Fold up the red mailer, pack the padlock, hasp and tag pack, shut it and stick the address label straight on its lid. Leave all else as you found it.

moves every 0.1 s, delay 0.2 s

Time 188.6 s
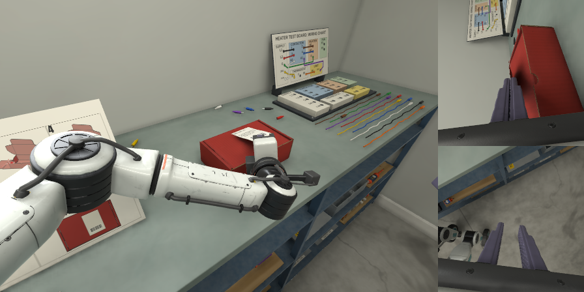C536 R604570313500600507600500499030e632525242 L530584375510520598515597479000e453546299 E500536

L500500500
L500497500
L501496499
L505498494
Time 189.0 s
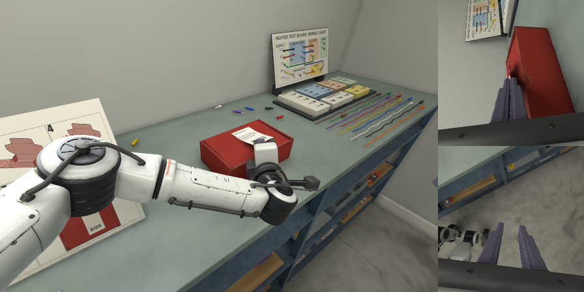C536 R604570313500600507600500499030e632525242 L530587374509520598515597479010e454547299 E500536

L508499489
L510500486
L509500487
L505500492
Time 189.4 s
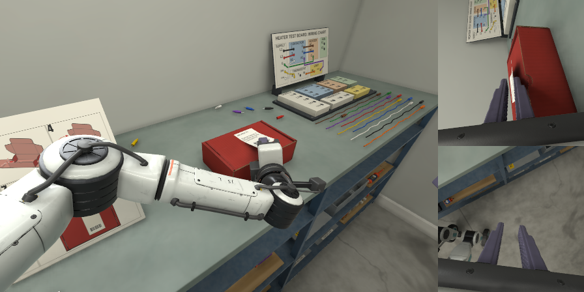C536 R604570313500600507600500499030e632525242 L533586371510520598515597479012e455547299 E500536

hold
hold
hold
L497488496499501501500
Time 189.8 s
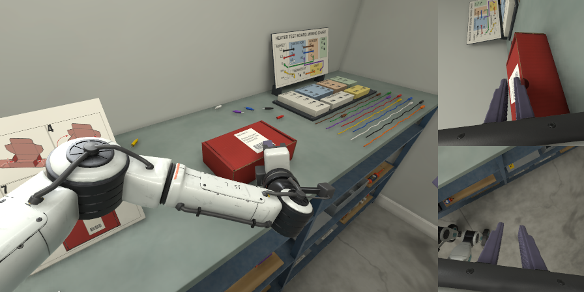C536 R604570313500600507600500499030e632525242 L535586368510520598515597479012e457548298 E500536

L492477490498502501500
L481476481496505501500e467476507
Re500499500 L471481473493509502500e451473506
L466482469492510502500e442474502
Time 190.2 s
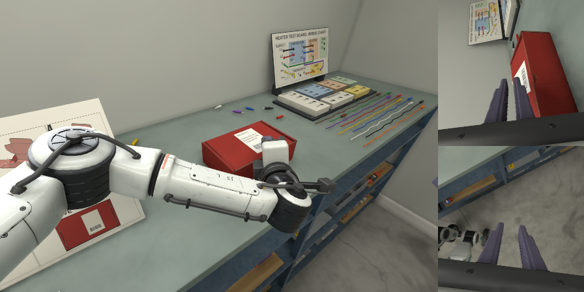C536 R604570313500600507600500499030e632525242 L532580365512522597513596476012e454544299 E500536

L465483468492510502500e444475496
L466483468492511502500
L466484467492511502500
L465484467492510502500
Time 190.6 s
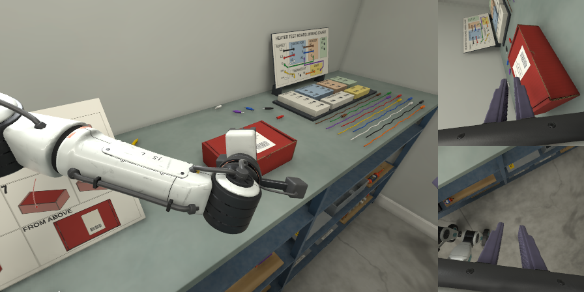C536 R604570313500600507600500499030e632525242 L517572351526534590506593464012e430532300 E500536

L468485470492509502500
L481491481495506502500
L494497494
hold
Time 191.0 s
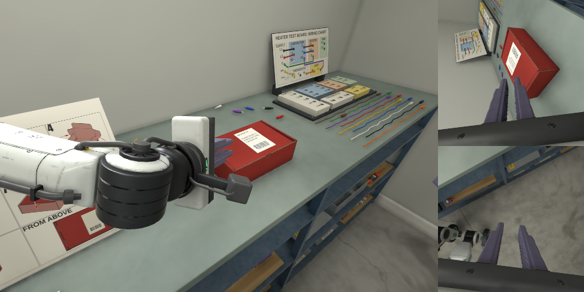C536 R604569313500600507600500499030e632525242 L503565338538544582497589454012e406524292 E500536

hold
B500500501
B500500507
B500500519
